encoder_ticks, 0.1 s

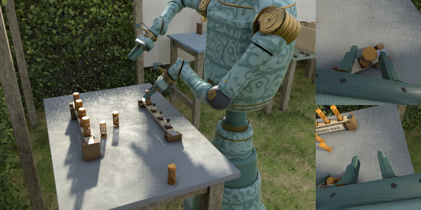R joints 34 95 -57 138 35 -44 -98, 410 -349 220, 75 13 -65, 16 -99 -1, 38. L joints 35 -6 -80 91 17 -86 -97, 378 -182 84, 64 -38 -67, -51 -86 0, 46. Torso joints 434. Base. Camera 740 1080 661, -28 -86 -44, -95 31 0
2432,3126,1403,3618,2445,1545,930,38,2445,1982,1133,3082,2238,1065,939,46,434,0,0,2048

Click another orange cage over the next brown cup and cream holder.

2432,3125,1402,3617,2444,1545,930,38,2445,1982,1137,3089,2244,1056,937,46,434,0,0,2048
